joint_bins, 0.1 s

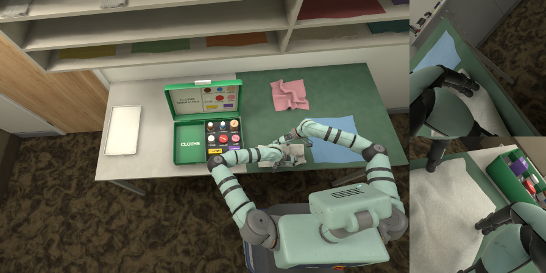R joints 81 39 -75 81 124 -59 -34, 525 -3 20, 0 3 -100, -10 99 3, 71, tips 13 -2 105, 17 81 107, 4 82 105. L joints 79 46 -79 112 93 -49 3, 411 -9 22, 0 -2 -100, -1 100 -2, 78, tips 13 6 105, 18 -85 105, 4 -84 105. Torso joints 181. Base. Camera 94 363 1209, 40 5 -92, -3 -100 -7

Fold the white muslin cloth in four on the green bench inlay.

127 128 128 128 127 129 128 221 128 128 128 128 128 128 128 128 128 127 127 128 127 126 129 128 246 128 128 128 128 128 128 128 128 128 128 128 128 128
